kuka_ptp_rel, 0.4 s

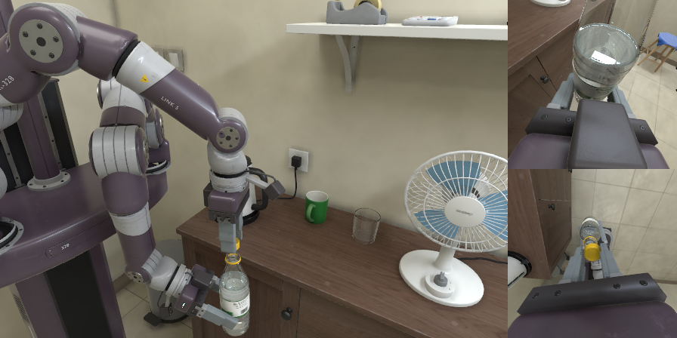R joints -37 28 16 84 0 51 -160, 415 82 1078, 0 0 -100, 30 -95 -1, 30. L joints -47 47 54 90 65 -67 11, 410 89 880, 82 35 -46, 38 -92 -2, 61. Torso joints 792. Camera 719 -331 1476, -47 77 -43, 85 52 0

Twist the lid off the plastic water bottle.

R: PTP_REL {A1 5.20, A2 -1.11, A3 -0.18, A4 0.50, A5 0.28, A6 0.69, A7 0.02}
R: GRIP(0.2)
L: PTP_REL {A1 9.50, A2 -0.94, A3 2.44, A4 1.28, A5 -8.17, A6 -2.95, A7 1.63}
L: GRIP(55.1)
